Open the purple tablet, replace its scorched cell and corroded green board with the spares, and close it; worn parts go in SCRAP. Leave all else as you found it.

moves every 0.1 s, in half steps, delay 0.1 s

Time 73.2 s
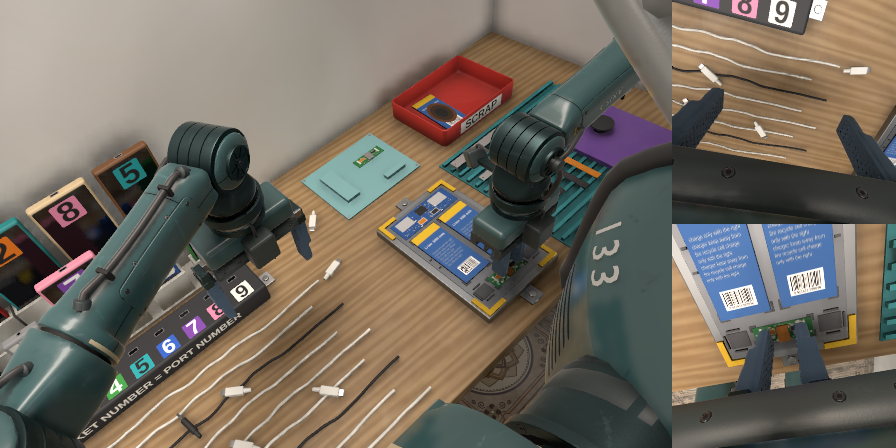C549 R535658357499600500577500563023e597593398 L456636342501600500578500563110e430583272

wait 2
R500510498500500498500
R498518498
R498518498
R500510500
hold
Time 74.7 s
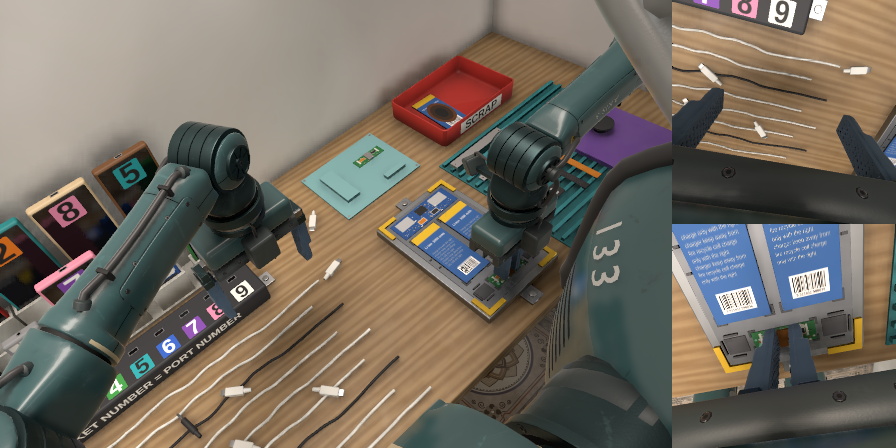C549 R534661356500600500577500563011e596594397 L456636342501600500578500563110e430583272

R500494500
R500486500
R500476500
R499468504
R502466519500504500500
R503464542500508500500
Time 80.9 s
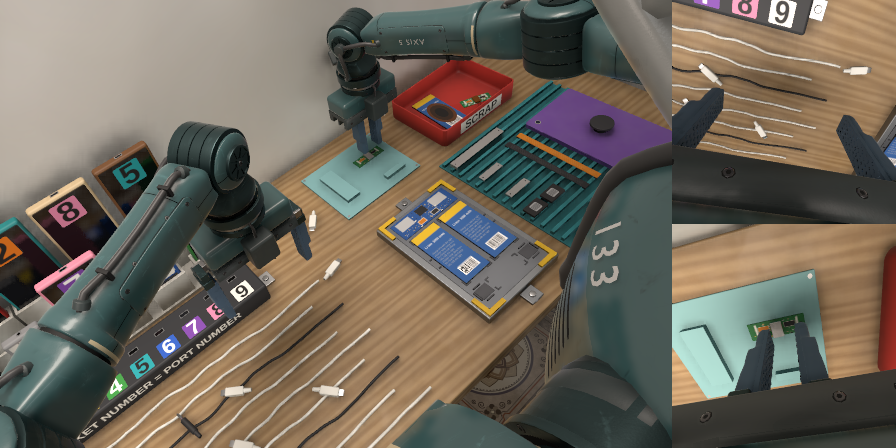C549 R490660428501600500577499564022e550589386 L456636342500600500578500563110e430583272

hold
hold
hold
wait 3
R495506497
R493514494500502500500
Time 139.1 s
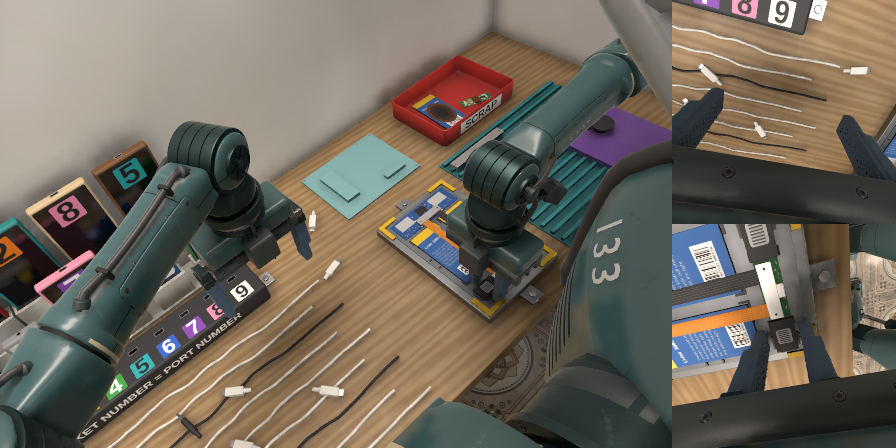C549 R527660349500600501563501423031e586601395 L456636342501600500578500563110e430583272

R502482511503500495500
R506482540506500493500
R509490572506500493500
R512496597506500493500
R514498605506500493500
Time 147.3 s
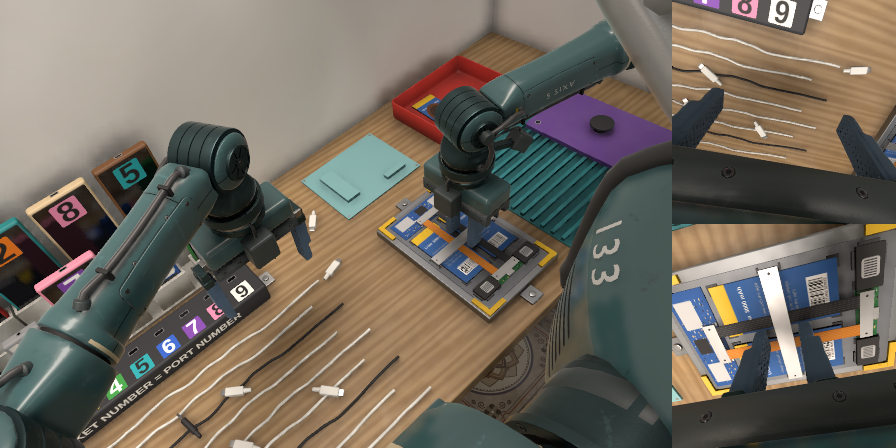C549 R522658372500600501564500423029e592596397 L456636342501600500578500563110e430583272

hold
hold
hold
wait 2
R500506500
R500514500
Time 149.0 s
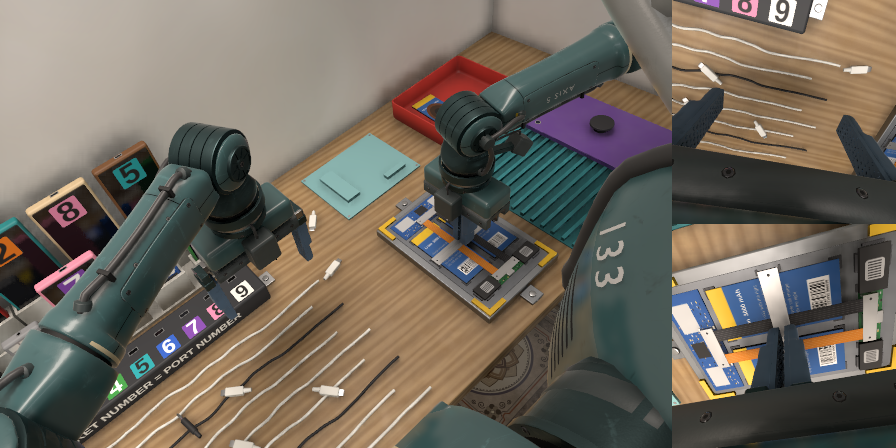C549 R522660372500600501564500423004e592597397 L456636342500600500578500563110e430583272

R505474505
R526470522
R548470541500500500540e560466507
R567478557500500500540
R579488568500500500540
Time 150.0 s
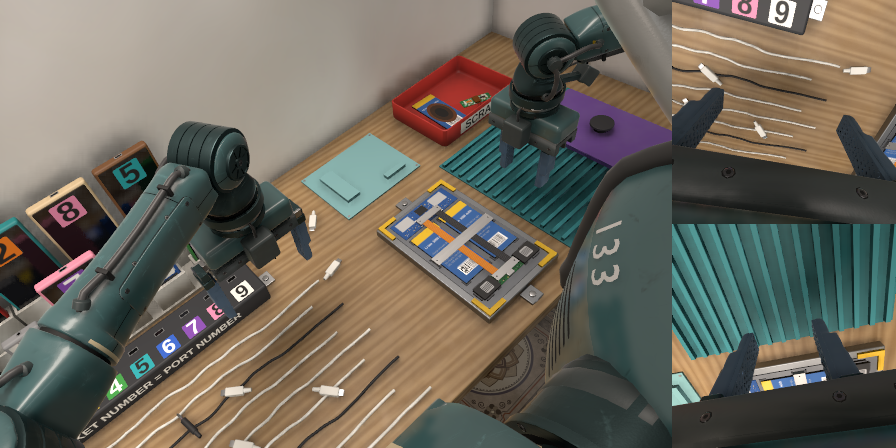C549 R551652396500600501564501423054e622585393 L456636342501600500578500563110e430583272

R583502571
R583500571
R583500571502500500500
R584500573
R581502569
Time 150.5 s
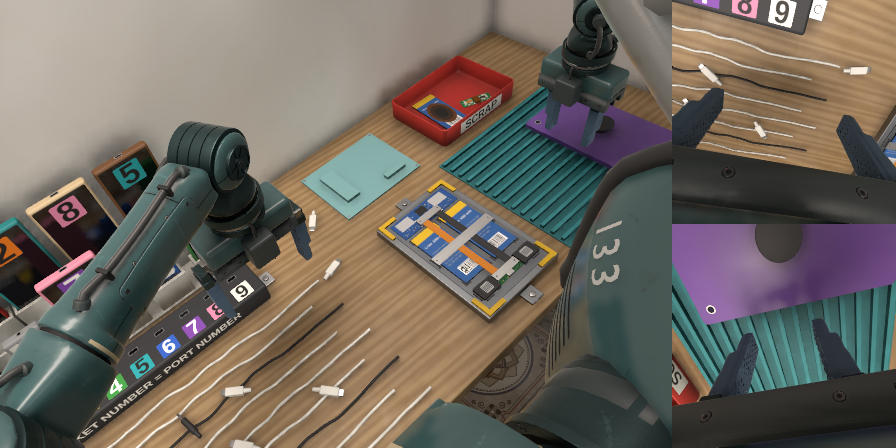C549 R575652416500600501564501423054e641579384 L456636342501600500578500563110e430583272

R564504555
R546506541
R522504521
hold
hold
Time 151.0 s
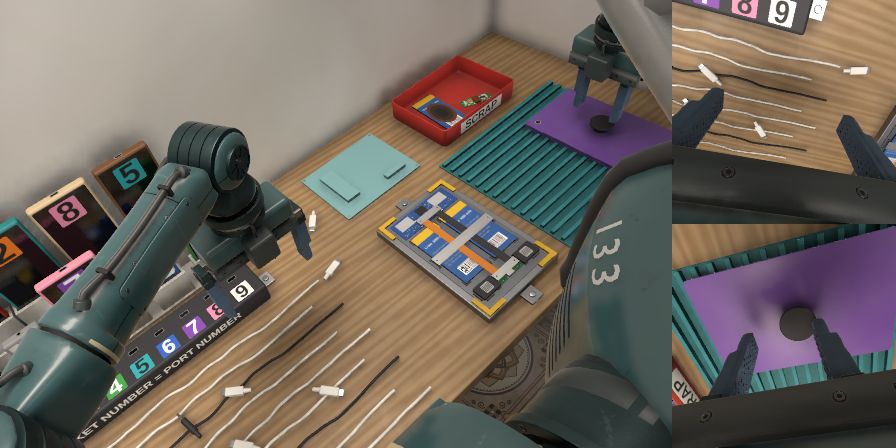C549 R585653425500600501564501423054e643577381 L456636342501600500578500563110e430583272

hold
R510504490
R518508481498500500500
R516506485
hold
hold
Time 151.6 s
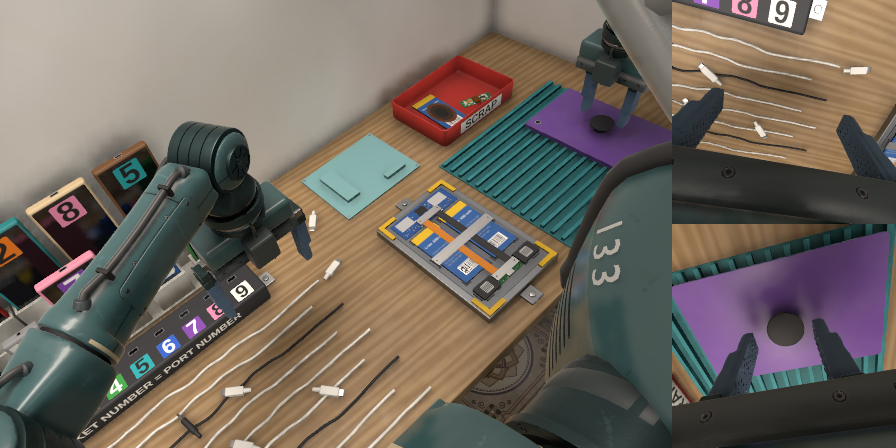C549 R588654422500600500564500423054e645577380 L456636342500600500578500563110e430583272

R500514500
R500526500
R500526498
R500518500
R500512500
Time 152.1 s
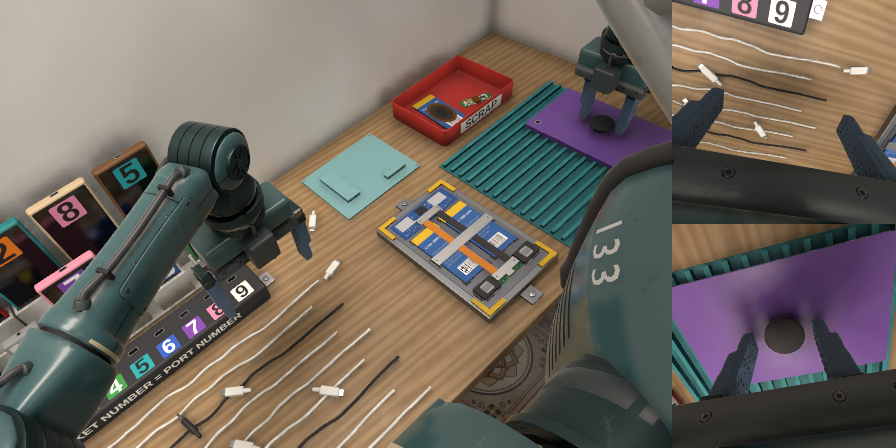C549 R588658422500600500564500423054e645577380 L456636342501600500578500563110e430583272

R500508500
hold
hold
R498500500500500500460
R498500500500500500460
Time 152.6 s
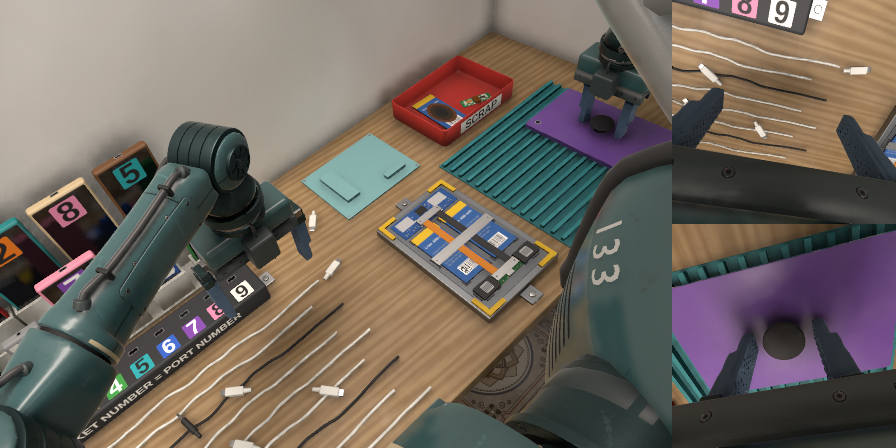C549 R588660422500600500564500423054e644578381 L456636342501600500578500563110e430583272

R500500500500500500460
R500498500500500500460
hold
hold
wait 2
R500488500
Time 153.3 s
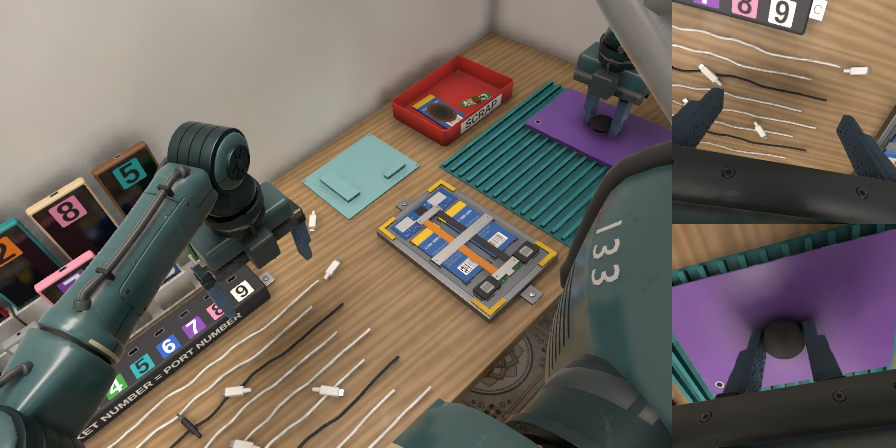C549 R588660422500600500564500423036e644578381 L456636342501600500578500563110e430583272

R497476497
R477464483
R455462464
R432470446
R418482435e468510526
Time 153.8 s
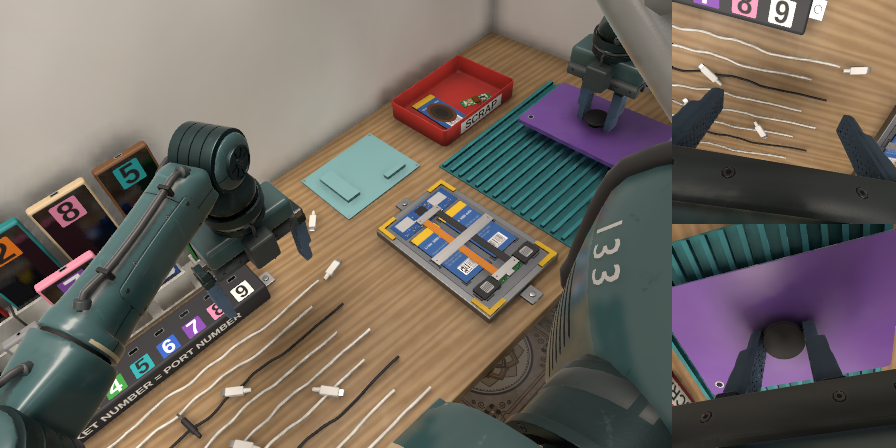C549 R581652417500600500564500423036e644577381 L456636342500600500578500563110e430583272

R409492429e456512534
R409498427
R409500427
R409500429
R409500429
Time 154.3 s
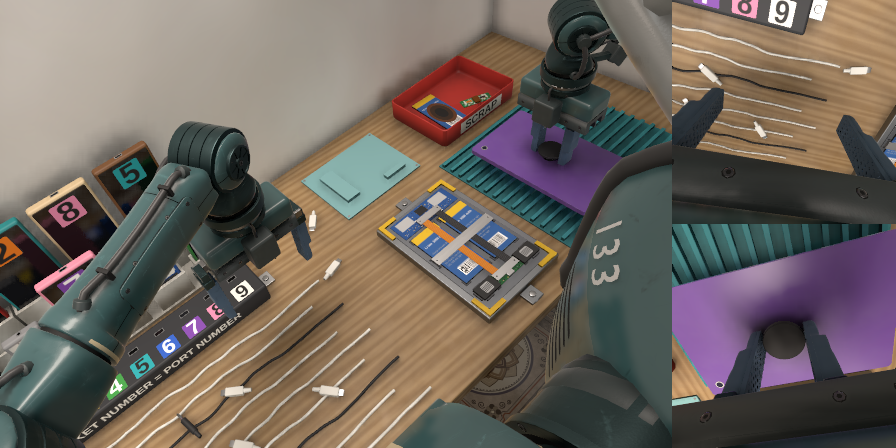C549 R558651399500600501564500423038e633581389 L456636342500600500578500563110e430583272

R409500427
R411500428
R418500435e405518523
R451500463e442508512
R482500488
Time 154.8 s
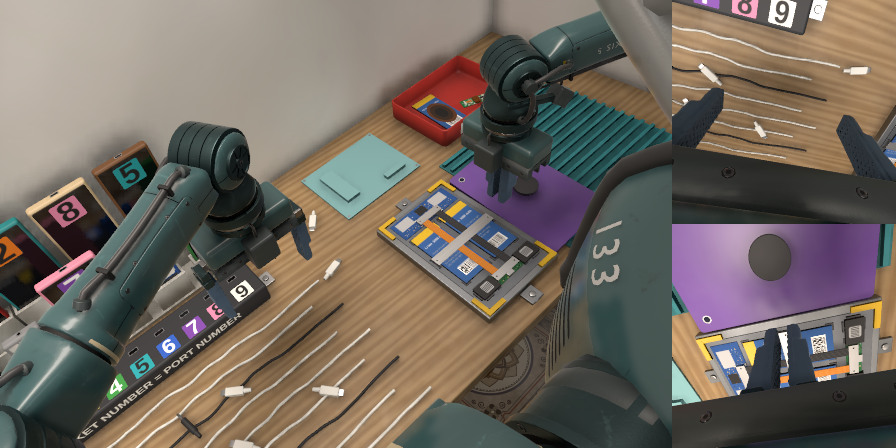C549 R535651382500600501564500423004e610588397 L456636342500600500578500563110e430583272

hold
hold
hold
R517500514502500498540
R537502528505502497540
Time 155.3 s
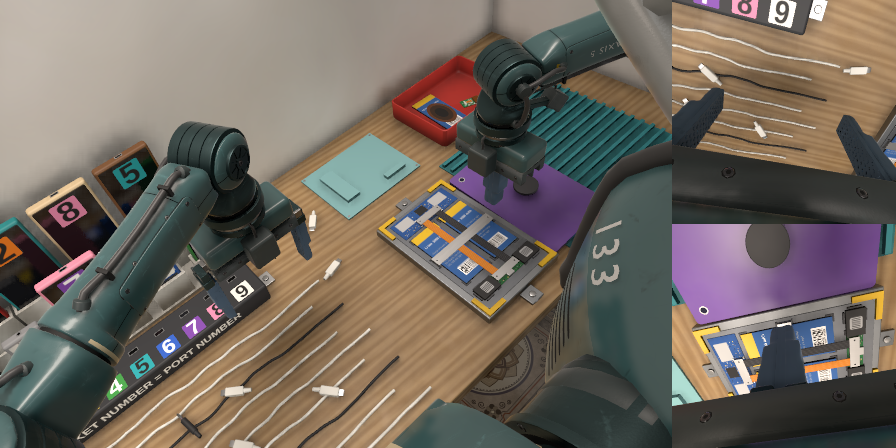C549 R535651381500600501564500423000e607589397 L456636342501600500578500563110e430583272

R556506545505502495540
R565512551505502495540
R556516545507502495536
R538516531
R519510514502500498500
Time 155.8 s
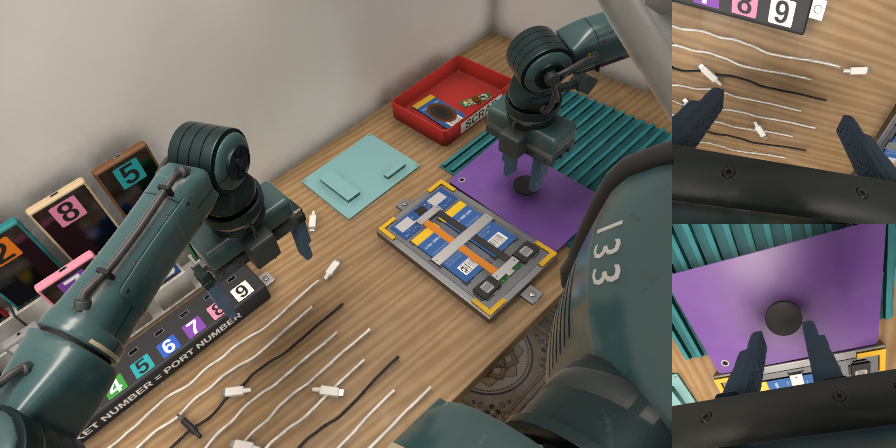C549 R548654392504600506562502422041e619586395 L456636342501600500578500563110e430583272

R507504506502500498500
hold
hold
R498512498
R497524497500500502500
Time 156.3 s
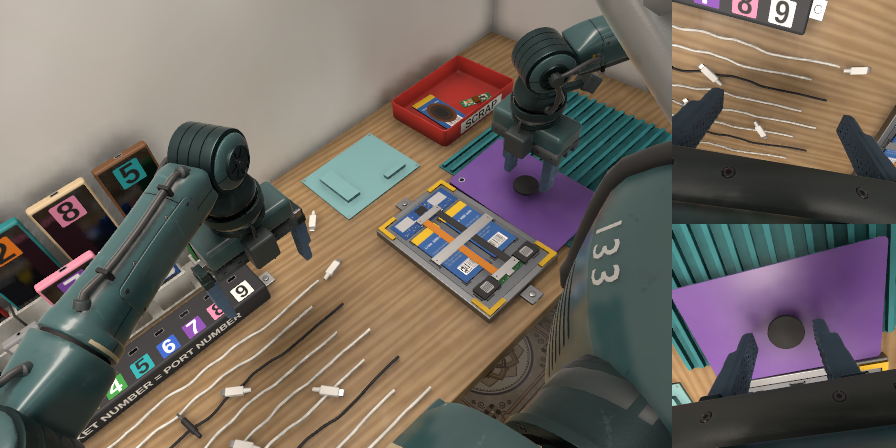C549 R550655393505600507562503422055e621586394 L456636342501600500578500563110e430583272

R498526498
R500520500502500502500
R500512500
R500508500
hold
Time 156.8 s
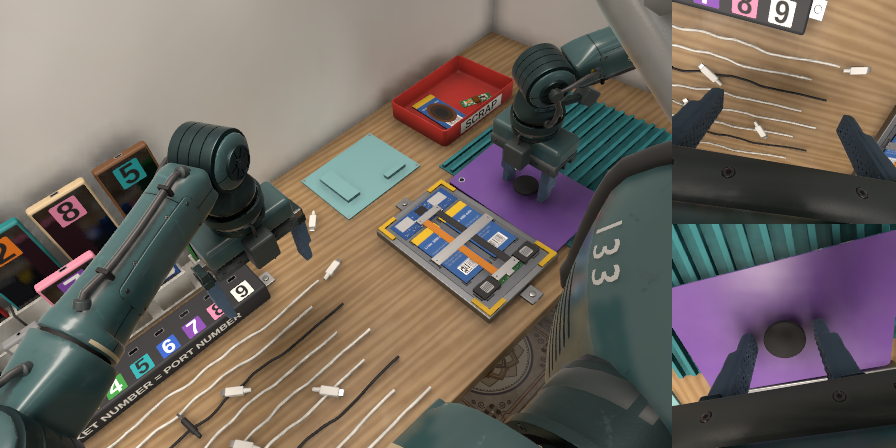C549 R550660393503600507562504422055e621588394 L456636342501600500578500563110e430583272

hold
R500500500500500500460
R500500500500500500460
R500500500500500500460
R500500500500500500460
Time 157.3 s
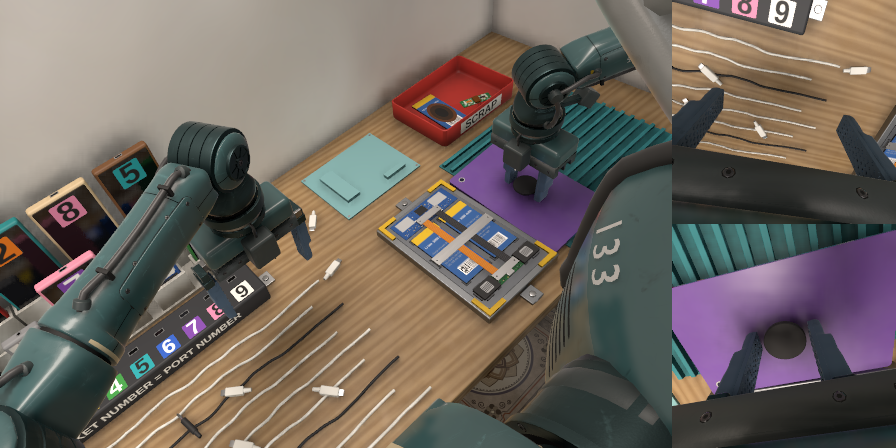C549 R550660393503600507562504422041e621588394 L456636342501600500578500563110e430583272

R500500500500500500462
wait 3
R500494500
R502486502
R502474502
R498468500
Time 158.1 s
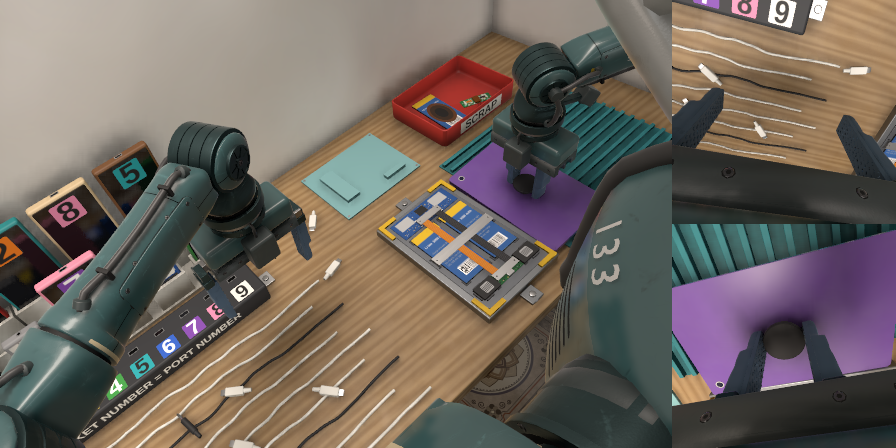C549 R550659393503600507562504422036e621588393 L456636342501600500578500563110e430583272

R486466489498500500500
R472468478498500502500
R451478461496498501500
R435488449496498501500e435512519
R426496443495500503500e419512517
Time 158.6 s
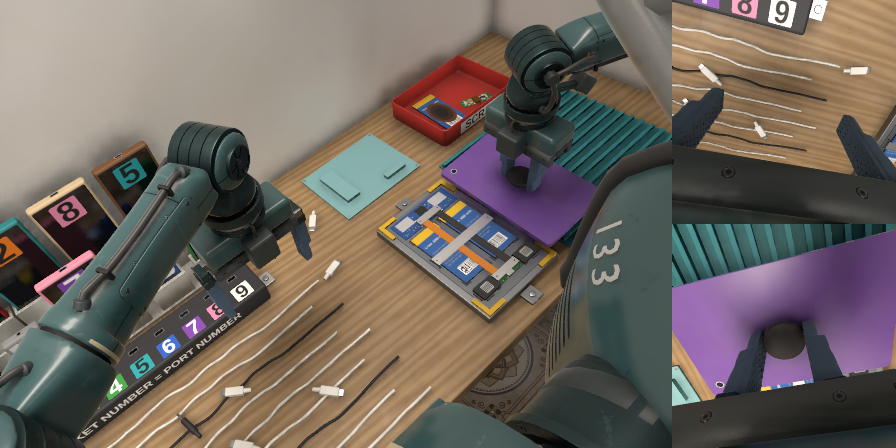C549 R545651389502600506563503422036e617587395 L456636342500600500578500563110e430583272

R429502442497500503500
R429508442497500503500
R432514445497498503500
R451524461496498501500
R472530478496500501500
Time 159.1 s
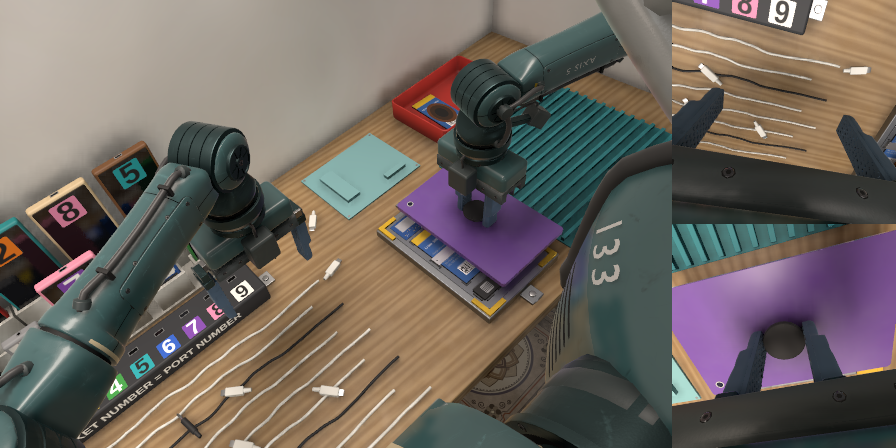C549 R526652374500600503563502422036e596592398 L456636342500600500578500563110e430583272

R488520491
R497506497500500502500
R500500500
hold
hold
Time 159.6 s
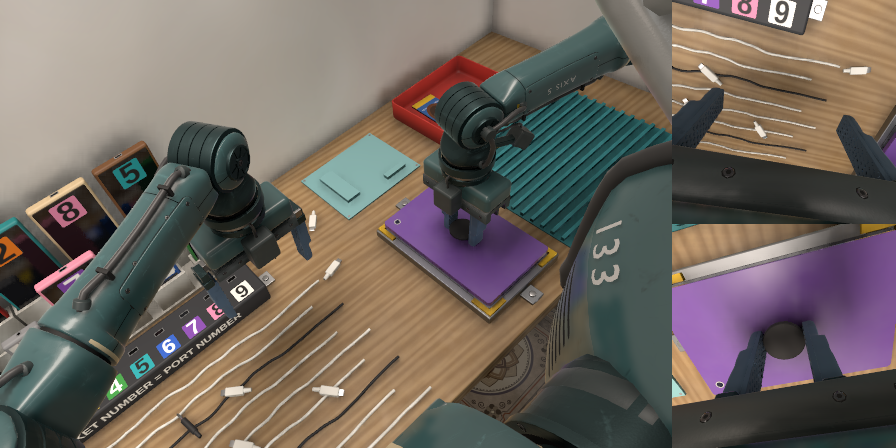C549 R522656371499600501563501423036e592595397 L456636342501600500578500563110e430583272

R502506500
R504510501
R502510500
R500506502
R500504500
hold
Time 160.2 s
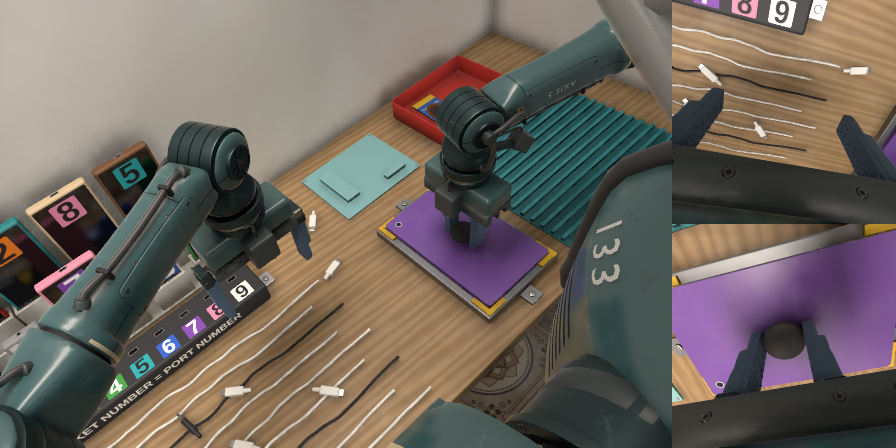C549 R522658371500600501563501423036e592595397 L456636342501600500578500563110e430583272

hold
R502502500500502500500
R502502502500504500500
R502502502500500500500
R502502500500498500500
R500508500
R500514500
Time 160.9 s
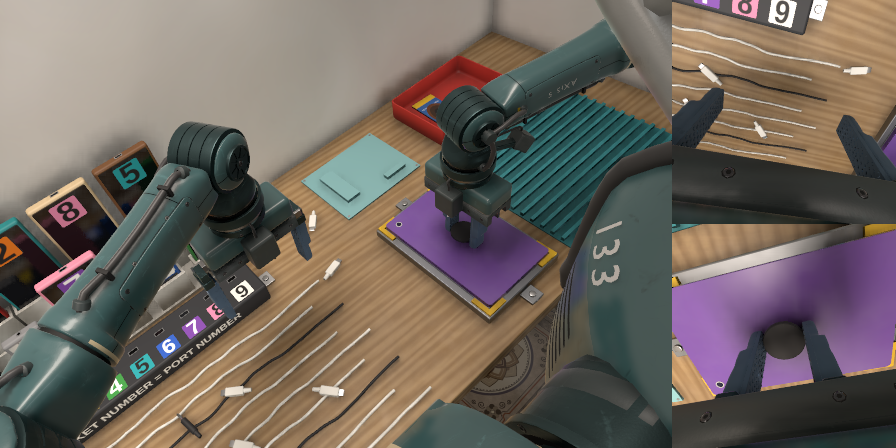C549 R522658372500600500563501423036e592595397 L456636342501600500578500563110e430583272

R500524500500502500500
R500532500
R500534500
R500530500
R502516500
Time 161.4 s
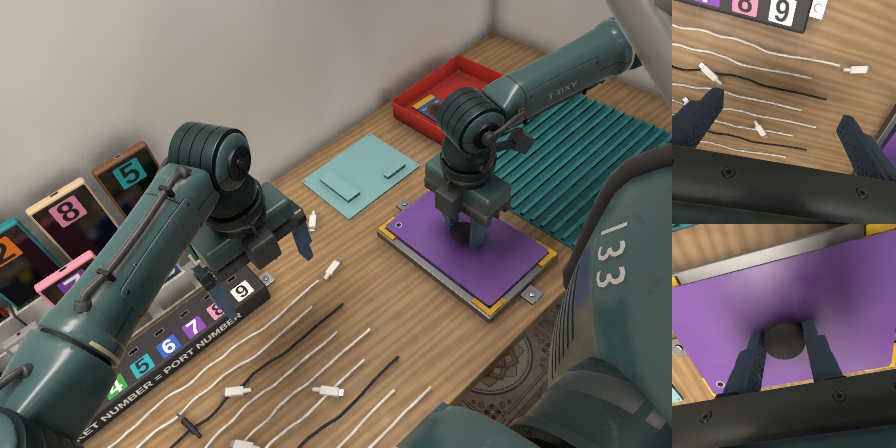C549 R522658372499600501563501422036e592596397 L456635341500600500578500563110e430583272

R502500500
R500498500
hold
R500496500
hold
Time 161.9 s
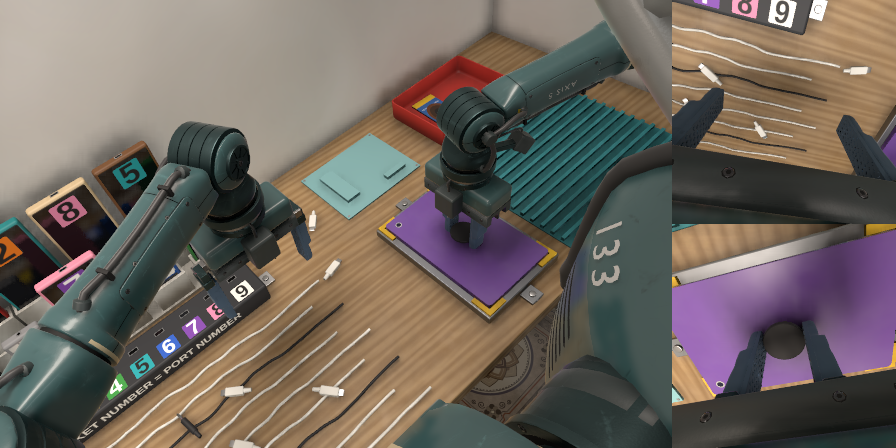C549 R522658372499600501563501422036e592596397 L456636342501600500578500563110e430583272

R500498500500500498518
hold
hold
hold
R500496500
R500482500
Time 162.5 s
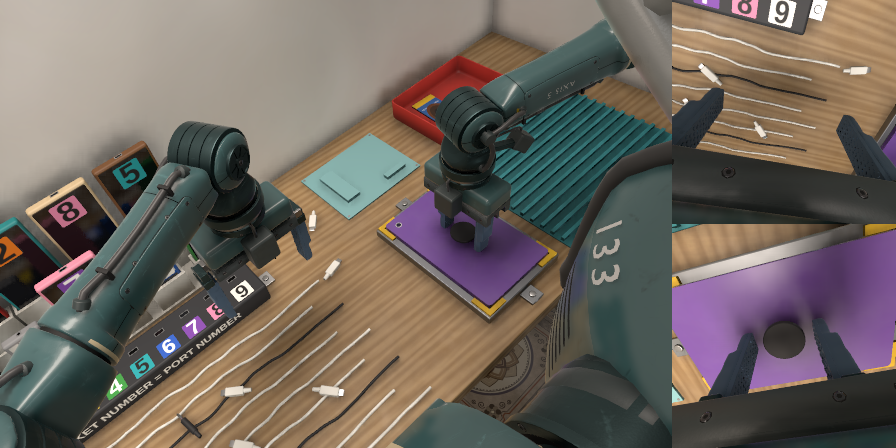C549 R522658372500600501563501422054e592596397 L456636342501600500578500563110e430583272

R502462500
R509436498
R516412493
R532406486
R545416481
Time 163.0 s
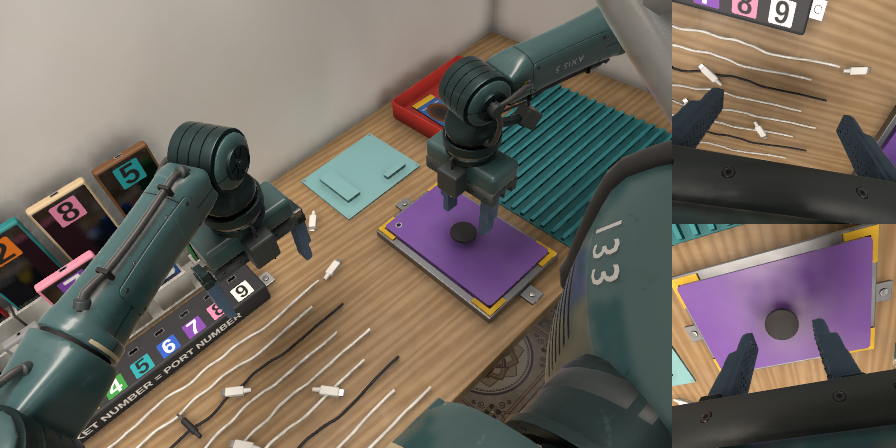C549 R524643371500600501563501422054e595588399 L456636342501600500578500563110e430583272

R549446480
R545472483
R527490489
hold
hold
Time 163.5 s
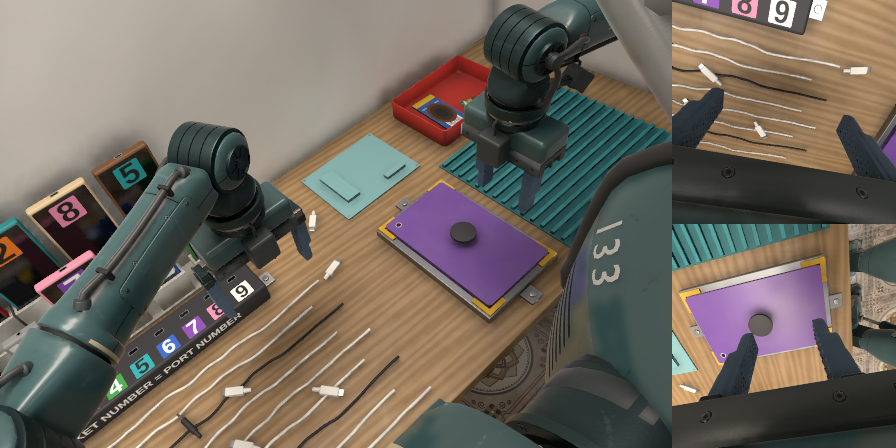C549 R534632367500600501563501422054e601584399 L456636342501600500578500563110e430583272

hold
hold
hold
hold
hold
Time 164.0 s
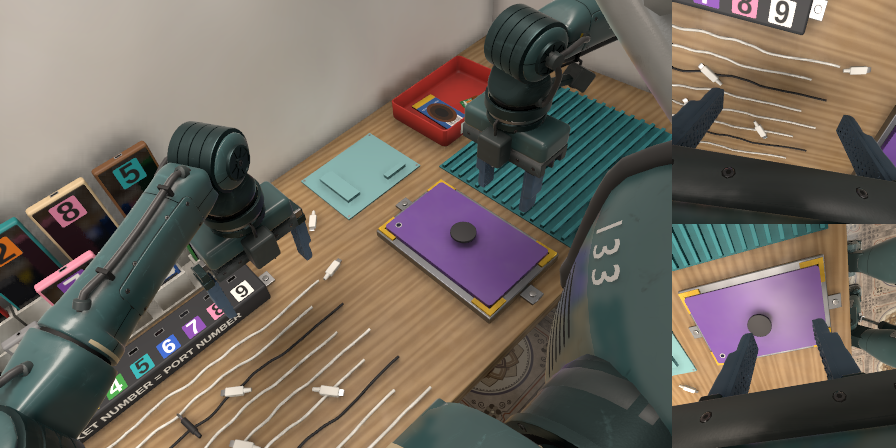C549 R534632367500600501563501422054e601584399 L456636342501600500578500563110e430583272

hold
hold
hold
hold
hold
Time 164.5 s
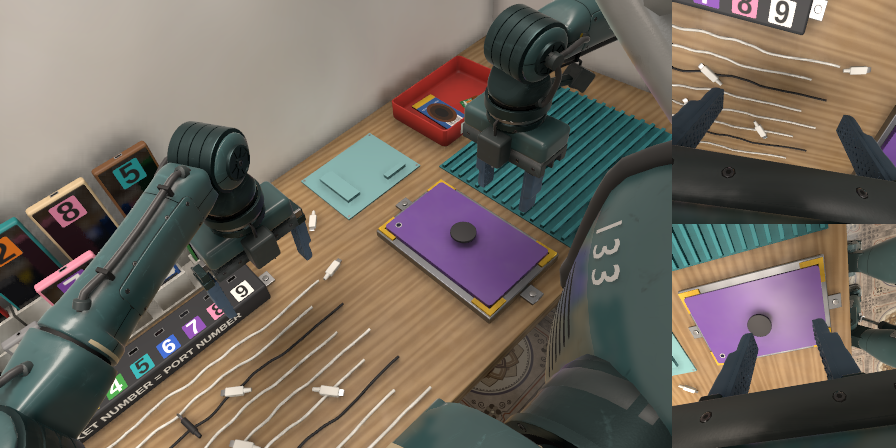C549 R534632367500600501563501422054e601584399 L456636342501600500578500563110e430583272

done
